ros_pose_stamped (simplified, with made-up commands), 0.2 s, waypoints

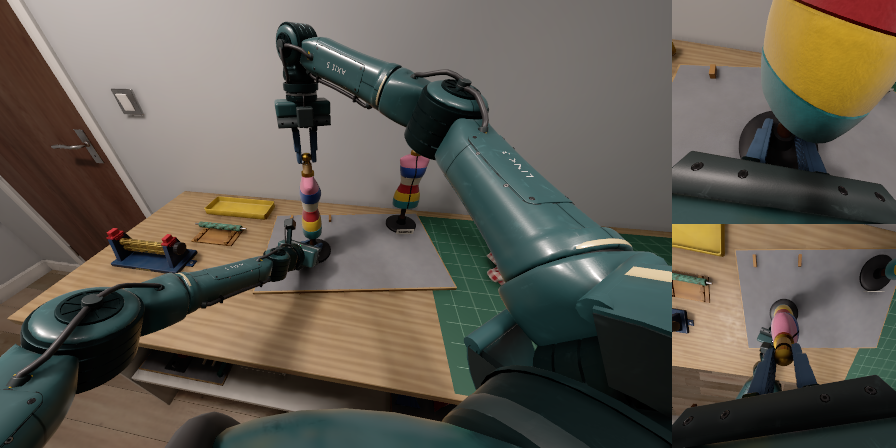R 600 -220 325, 0 0 -100, -23 -97 0, 23. L 600 -219 39, 57 -67 -47, -76 -65 0, 31. Base. Head -28 38. Camera 106 -40 525, 70 -37 -61, -47 -89 0
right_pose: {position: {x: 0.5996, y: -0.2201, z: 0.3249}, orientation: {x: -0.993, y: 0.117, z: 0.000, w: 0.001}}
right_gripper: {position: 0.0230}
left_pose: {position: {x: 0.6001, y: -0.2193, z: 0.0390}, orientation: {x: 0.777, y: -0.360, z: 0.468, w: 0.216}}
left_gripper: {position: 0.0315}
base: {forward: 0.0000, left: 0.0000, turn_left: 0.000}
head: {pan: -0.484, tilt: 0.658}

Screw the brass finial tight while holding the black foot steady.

right_pose: {position: {x: 0.6001, y: -0.2214, z: 0.3249}, orientation: {x: -0.935, y: 0.355, z: 0.000, w: 0.001}}
right_gripper: {position: 0.0172}
left_pose: {position: {x: 0.6002, y: -0.2192, z: 0.0391}, orientation: {x: 0.778, y: -0.359, z: 0.469, w: 0.215}}
left_gripper: {position: 0.0206}
base: {forward: 0.0000, left: -0.0001, turn_left: 0.000}
